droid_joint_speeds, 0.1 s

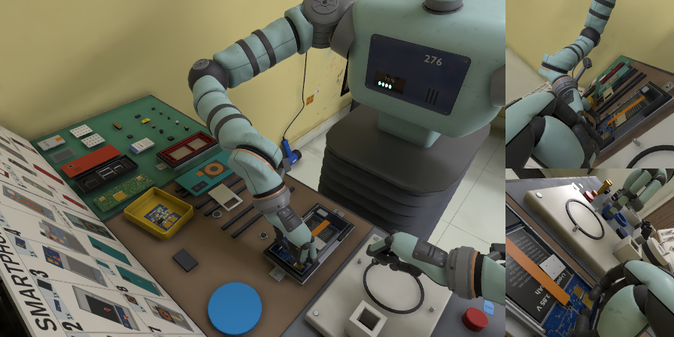R joints 74 41 -65 99 98 -63 -2, 487 6 21, 2 -1 -100, 8 100 -1, 13, tips 14 22 90, 14 57 91, 6 36 62. L joints 36 65 -30 117 127 -54 -36, 437 135 80, 2 -44 -90, -16 88 -44, 0, tips 18 -37 67, 15 -40 105, 5 -37 62. Torso joints 162. Base. Camera 804 197 537, -56 -52 -64, -69 73 1

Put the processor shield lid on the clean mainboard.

[-0.07, 0.20, 0.04, 0.41, -0.50, 0.16, 0.90, 0.84, 0.000, 0.000, 0.000, 0.000, 0.000, 0.000, 0.000, 0.000, 0.000, 0.00, 0.00, 0.00, -0.01, 0.00, 0.00, 0.00, 1.00, 0.000, 0.000, 0.000, 0.000, 0.000, 0.000, 0.000, 0.000, 0.000, 0.000, 0.000, 0.000, 0.00]
